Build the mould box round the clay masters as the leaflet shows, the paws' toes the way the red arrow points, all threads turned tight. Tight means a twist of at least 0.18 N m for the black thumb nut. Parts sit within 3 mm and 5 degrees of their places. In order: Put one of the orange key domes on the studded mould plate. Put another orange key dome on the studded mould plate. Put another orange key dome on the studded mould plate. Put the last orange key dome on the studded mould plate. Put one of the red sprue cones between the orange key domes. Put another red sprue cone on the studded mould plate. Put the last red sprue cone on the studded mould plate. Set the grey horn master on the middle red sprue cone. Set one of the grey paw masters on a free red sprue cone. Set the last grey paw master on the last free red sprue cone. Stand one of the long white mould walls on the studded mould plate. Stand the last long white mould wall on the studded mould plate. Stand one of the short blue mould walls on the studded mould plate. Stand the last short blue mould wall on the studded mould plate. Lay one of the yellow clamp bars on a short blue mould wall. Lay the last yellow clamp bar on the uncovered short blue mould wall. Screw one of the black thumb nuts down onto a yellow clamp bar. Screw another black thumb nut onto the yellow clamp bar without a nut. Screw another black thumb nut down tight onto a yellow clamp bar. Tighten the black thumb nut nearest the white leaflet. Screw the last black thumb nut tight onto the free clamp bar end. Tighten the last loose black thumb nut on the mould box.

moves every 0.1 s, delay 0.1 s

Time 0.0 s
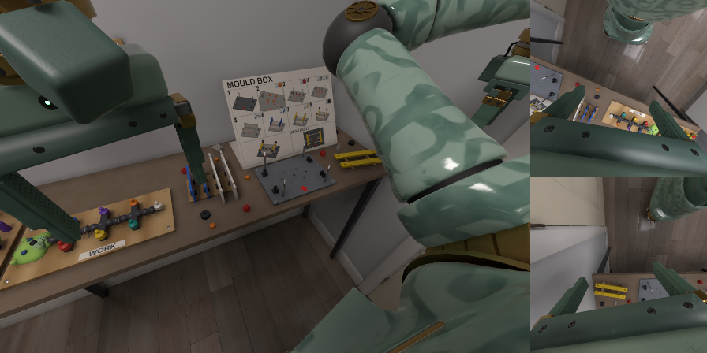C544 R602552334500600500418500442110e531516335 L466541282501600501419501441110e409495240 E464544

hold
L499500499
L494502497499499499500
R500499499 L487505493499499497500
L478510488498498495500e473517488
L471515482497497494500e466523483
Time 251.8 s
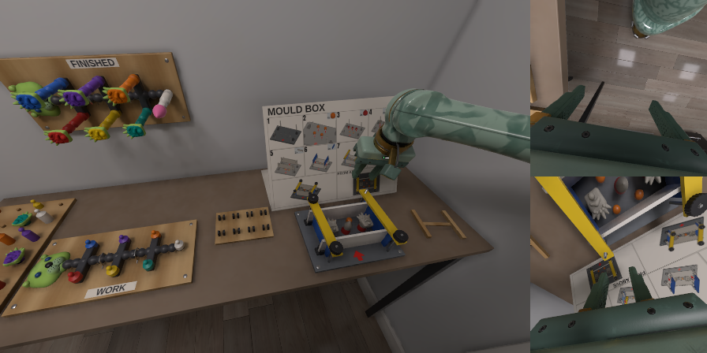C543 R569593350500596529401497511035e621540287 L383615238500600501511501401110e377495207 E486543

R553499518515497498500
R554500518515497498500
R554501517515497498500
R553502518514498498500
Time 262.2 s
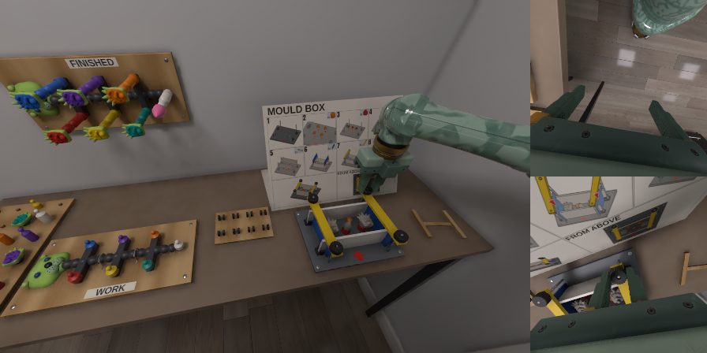C543 R570600343501600500600499494027e619545290 L383615238500600501511501401110e377495207 E486543

R498499498500560500500
R498499498500560500500
R498499498499560500500
R498499498499560501500
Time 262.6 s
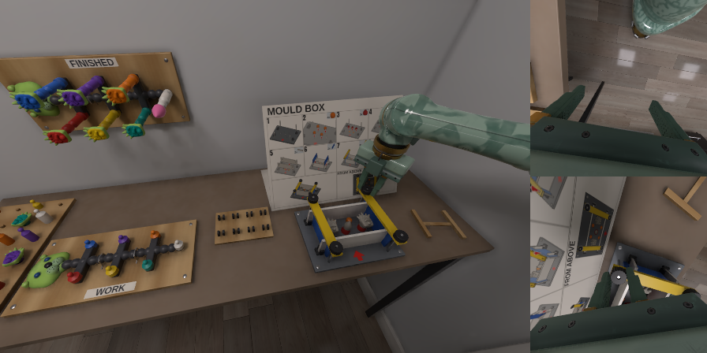C543 R570601343501600500548499413027e619543290 L383615238500600501511501401110e377495207 E486543

R498499498500560501500
R498499498500560500500
R498499498500560500500e499493501
R498499499500560501500
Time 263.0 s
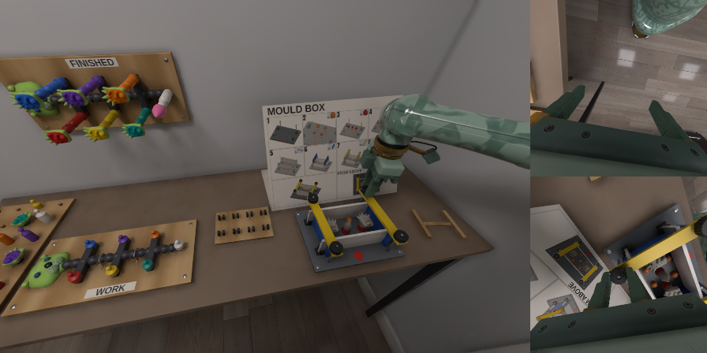C543 R570601343501600500463500407027e619542290 L383615238500600501511501401110e377495207 E486543

R498499499500561501500
R498499499500561500500
R498499499500560500500
R498499499500560500500
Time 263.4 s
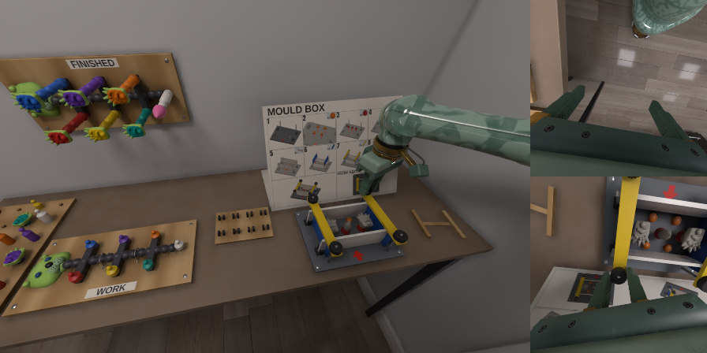C543 R570601343501600500404501471027e618540291 L383615238500600501511501401110e377495207 E486543

R498499499500560500500
R499499499500560500500e499493501
R499499499500560500500
R499499499500560500500
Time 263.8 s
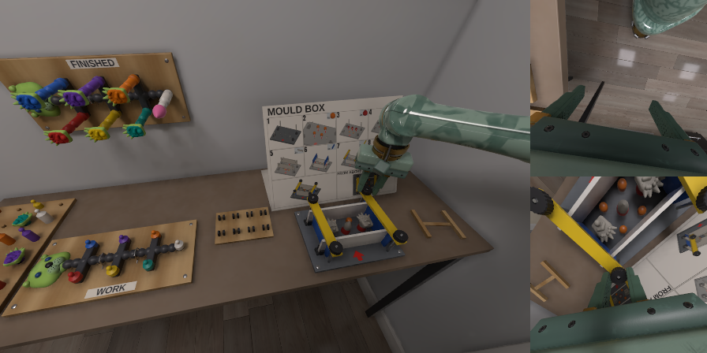C543 R570601343500600500411501546027e618539291 L383615238500600501511501401110e377495207 E486543

R499499499500560500500
R499499499500560499500
R499499499500547500500
R499499499500523500500
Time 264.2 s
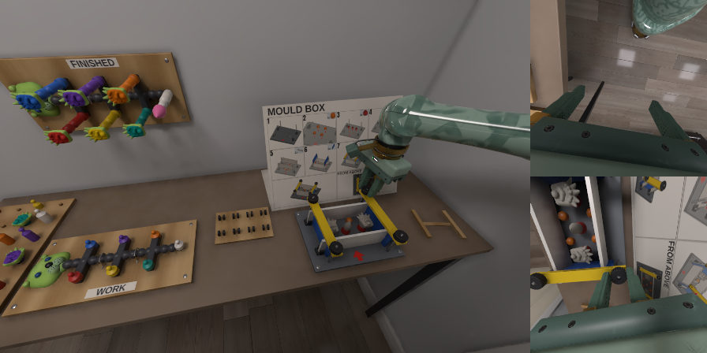C543 R570601343501600500478500598027e618537291 L383615238500600501511501401110e377495207 E486543

hold
hold
R499499499500476500510
R499499499500451500500
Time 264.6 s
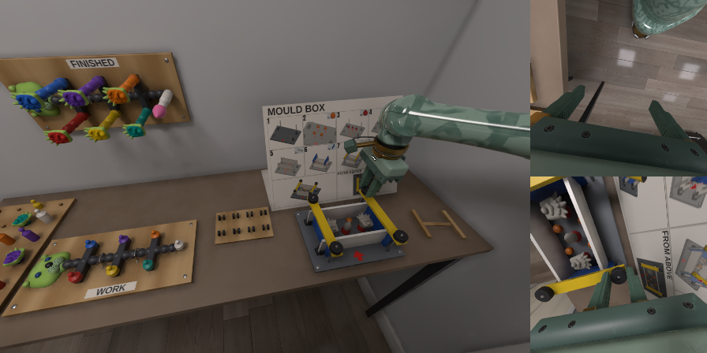C543 R569601343501600500475500597037e618537291 L383615238500600501511501401110e377495207 E486543

R500500499500441500500e501502499
R501500499500440500500
R501499500500440500500
R500500500500441500500
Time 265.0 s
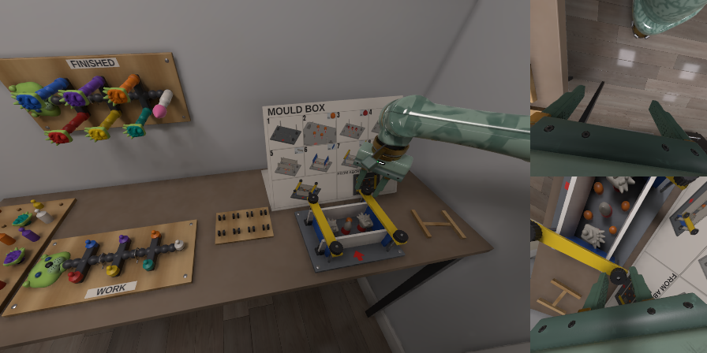C543 R570601343501600500414500551037e618538291 L383615238500600501511501401110e377495207 E486543

R500500500500441500500
R500500499500440500500
R500500499500440500500
R500500500500441500500e501501499
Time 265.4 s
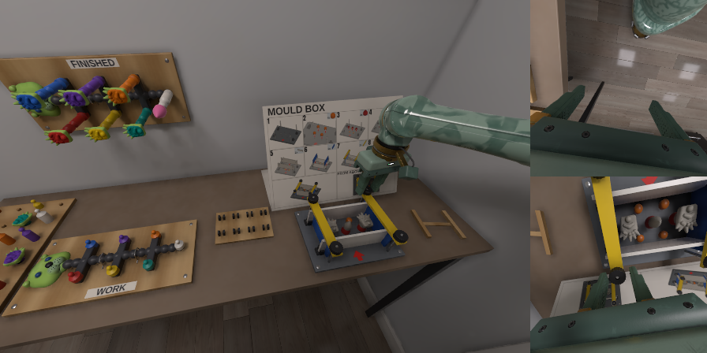C543 R569601343500600500406500465037e619540290 L383615238500600501511501401110e377495207 E486543

R501499500501441500500
R500499500501440500500
R500500499500440500500
R500500499500441500500
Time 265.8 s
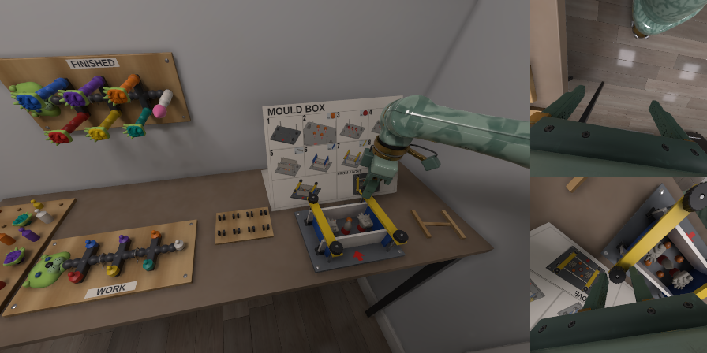C543 R569601343500600501469500405037e619541290 L383615238500600501511501401110e377495207 E486543

R500500500500441500500
R500499500500441500500
R500499500500440500500e500501500
R500500499501440500500
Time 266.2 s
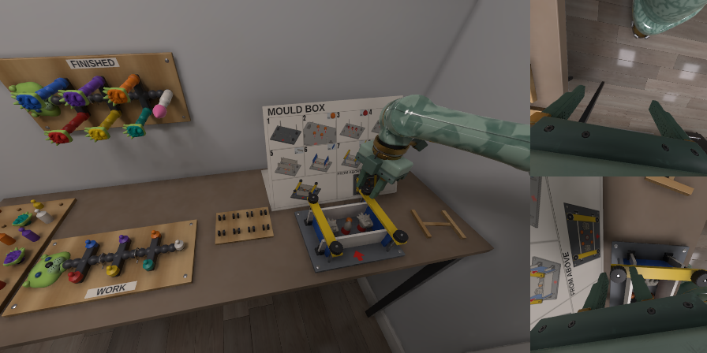C543 R569601343499600499555500416037e619544290 L383615238500600501511501401110e377495207 E486543

R500500499501441500500
R500500500500441500500
R500499500500440500500
R500499500500440500500
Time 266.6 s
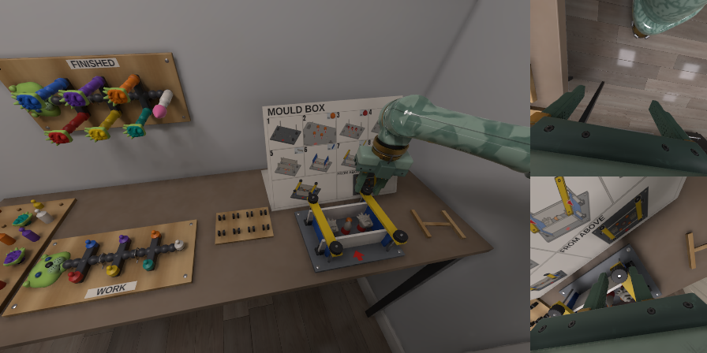C543 R569601343500600499600500502037e618546290 L383615238500600501511501401110e377495207 E486543

R500500499501441500500
R500500499501449501463e501501499
R501499500500490500500
R500499500500535500500
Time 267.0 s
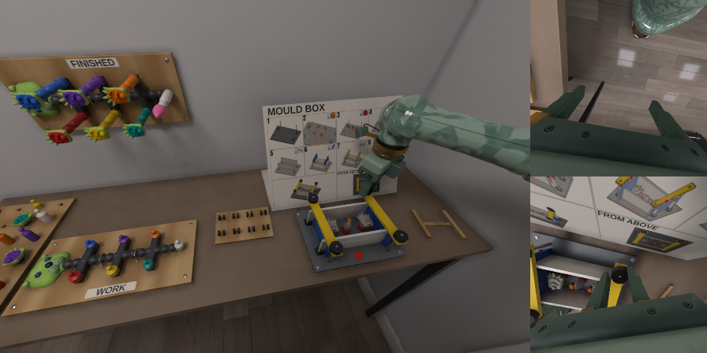C543 R570601343500600500579500561025e619546290 L383615238500600501511501401110e377495207 E486543

R498499499500556500500
R498499499500560500500
R498499499500561500500
R499499499500561500500
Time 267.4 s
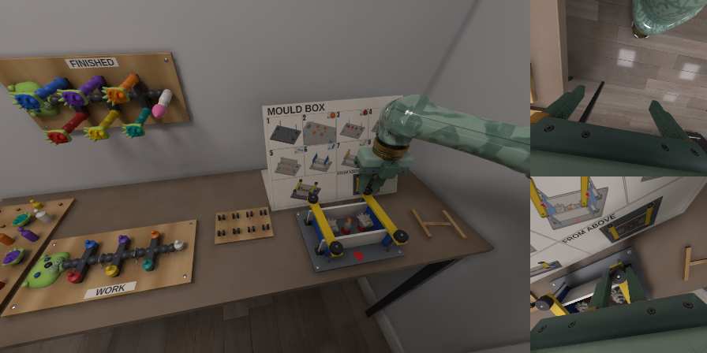C543 R570601343500600500597500475025e619545290 L383615238500600501511501401110e377495207 E486543

R499499499500561500500
R499499499500561500500e500493500
R499499499500561500500
R499499499500560500500
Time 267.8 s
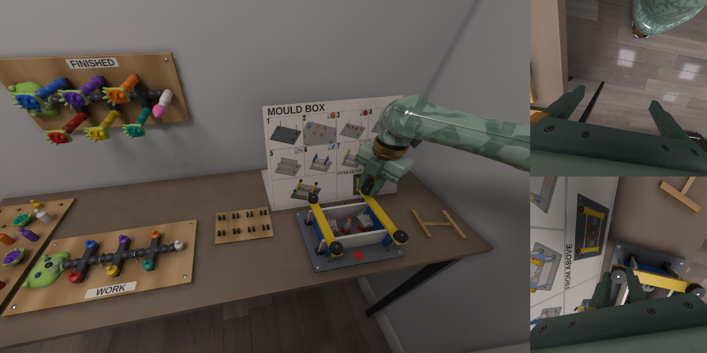C543 R570601343500600500551500414025e619544290 L383615238500600501511501401110e377495207 E486543

R499499499500560500500
R499499499500561500500
R499499499500561500500
R499499499500561500500
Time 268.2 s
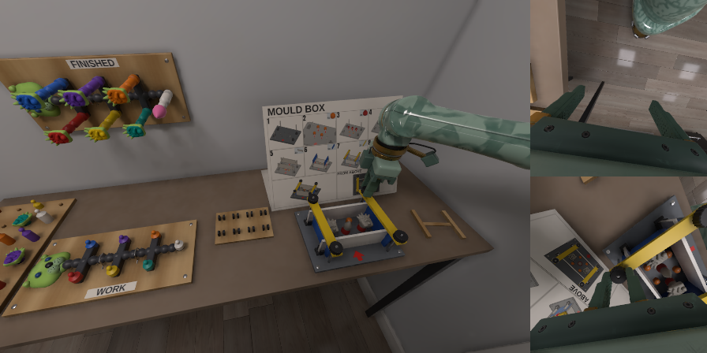C543 R570601343501600500455500411025e619542290 L383615238500600501511501401110e377495207 E486543

R499499498500561500500e500493500
R499499498500561500500
R499499498500561500500
R499499498500561500500
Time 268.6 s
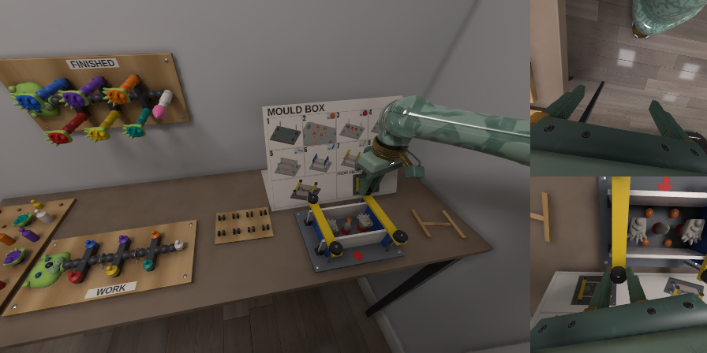C543 R570601343501600500405501469025e618540290 L383615238500600501511501401110e377495207 E486543

R499499498500560500500
R499499498499560500500
R499499498499561500500
R498499498500561500500e499491501
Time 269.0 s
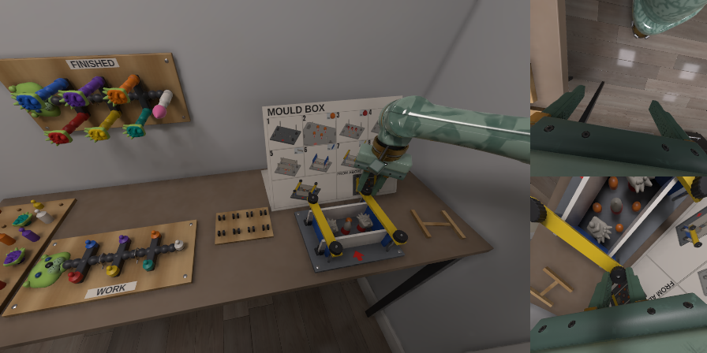C543 R570602343501600500416501555025e618539291 L383615238500600501511501401110e377495207 E486543

R498499498500561500500
R498499498500557500500
R498499498500536501500
hold
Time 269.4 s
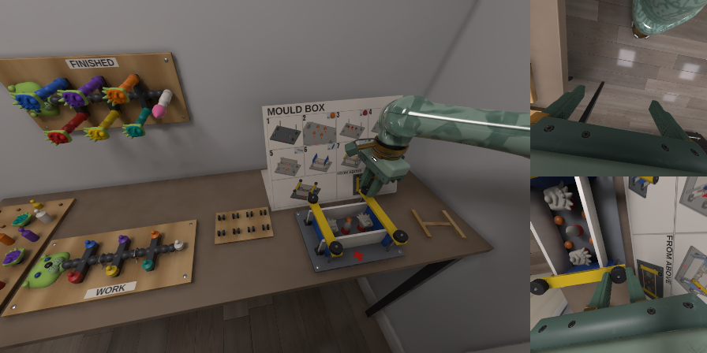C543 R570601343501600500484500599025e618536291 L383615238500600501511501401110e377495207 E486543

hold
hold
R500499499500500500500
hold
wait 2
